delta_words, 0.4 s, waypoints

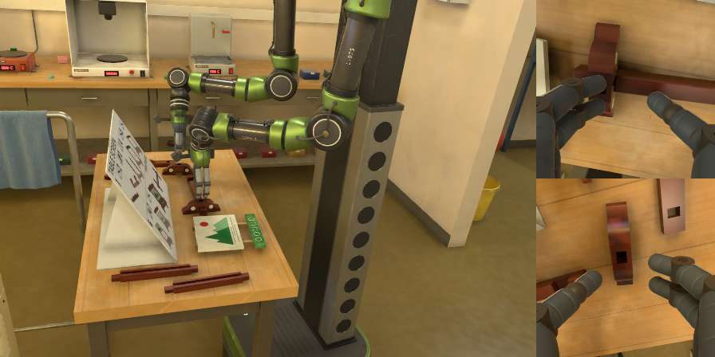R -254 636 1439, -1 100 4, -14 -4 99, 41, tips 0 -30 145, 12 28 146, -12 28 146. L -156 664 1220, 2 100 -8, -33 8 94, 37, tips 0 28 145, 12 -26 147, -12 -26 147. Base. Camera 721, 4 45 89, 100 -8 0

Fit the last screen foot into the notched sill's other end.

R up 4 tipaway 0 open 1t500500500i500500500m500500500 L up 14 near 4 tipaway 0 open 1t500500500i500499500m500499500 B501500500
